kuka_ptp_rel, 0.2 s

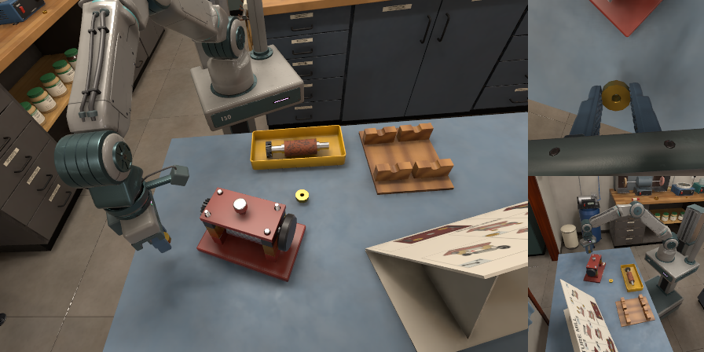R joints 36 45 18 68 -15 68 -115, 629 -280 77, 1 -1 -100, 99 13 1, 27. Torso joints 459. Camera 947 -119 548, -62 11 -77, 32 94 -12

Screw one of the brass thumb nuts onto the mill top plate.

PTP_REL {A1 -0.91, A2 -2.26, A3 2.48, A4 -0.54, A5 -0.98, A6 3.33, A7 -6.59}
GRIP(20.6)
